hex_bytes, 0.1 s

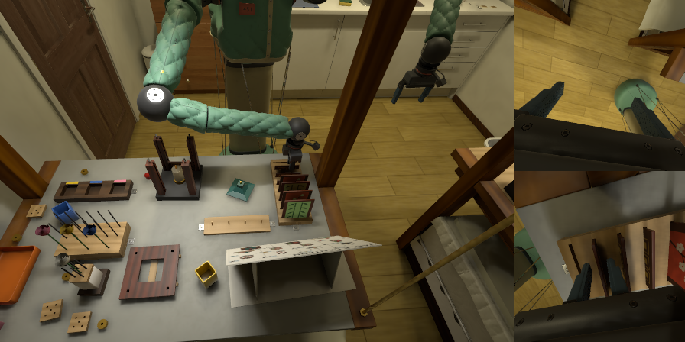R 177 880 751, 0 100 0, 7 0 -100, 26. L 649 653 927, 0 100 0, -99 0 -13, 110. Base. Camera 937, 3 78 63, 100 -3 0

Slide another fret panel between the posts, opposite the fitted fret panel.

804803807800800800FFF800800800800800800000800800800
